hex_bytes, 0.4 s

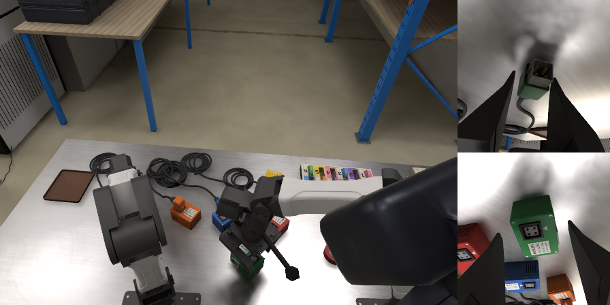R 89 743 392, -11 99 11, -70 0 -71, 75. L -266 796 536, -22 92 31, -81 0 -59, 41. Camera 817, 1 68 73, 100 -2 0

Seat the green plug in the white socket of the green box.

8177FC8478018017FF0108067FB80B80696185F73E
